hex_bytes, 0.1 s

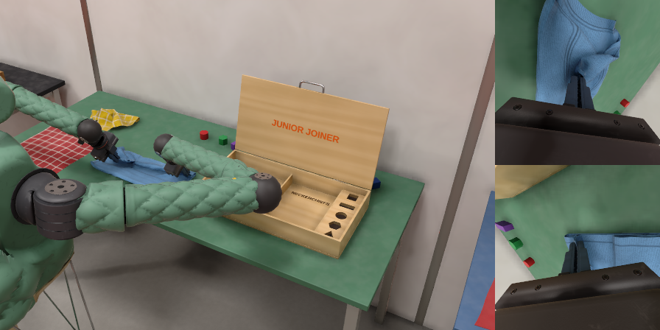R -242 1137 1623, 24 87 44, -42 50 -75, 2. L -535 1128 1710, 25 87 43, 43 -50 76, 3. Base. Camera 1172, 0 56 83, 100 0 0

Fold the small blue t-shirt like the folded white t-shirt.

7FD82581D800800800F8C800800800800800800F72800800800
